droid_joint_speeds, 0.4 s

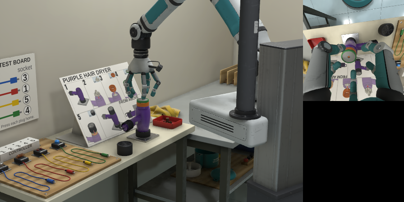R joints -10 33 95 0 52 -40, 622 98 196, 0 0 -100, 64 77 0, 75, tips 0 -45 146, 43 -14 146, 27 37 146, -27 37 146, -43 -14 147. Torso joints 777. Camera -1031 1162 706, 80 -54 -27, -56 -83 0

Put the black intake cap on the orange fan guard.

[-0.43, -0.23, 0.34, 0.00, -0.13, 0.70, 0.53, 0.000, 0.000, 0.000, 0.000, 0.000, 0.000, 0.000, 0.000, 0.000, 0.000, 0.000, 0.000, 0.000, 0.000, 0.000, 0.000]
